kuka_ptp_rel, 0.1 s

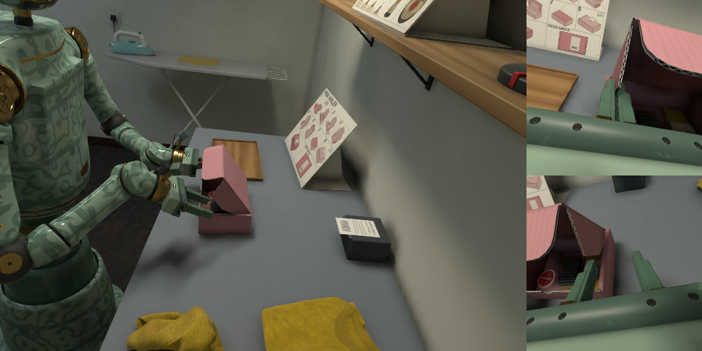R joints 14 29 -35 125 13 -71 62, 500 -148 121, 86 17 -48, 17 -98 -4, 51. L joints 21 22 -53 104 -36 -65 96, 538 106 107, 99 -1 -12, -1 -100 -1, 2. Torso joints 338. Base. Camera 508 -962 695, 14 86 -49, 99 -10 11

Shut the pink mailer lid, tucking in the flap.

R: PTP_REL {A1 3.17, A2 3.74, A3 -0.50, A4 -0.23, A5 8.34, A6 1.09, A7 -4.59}
L: GRIP(0.0)
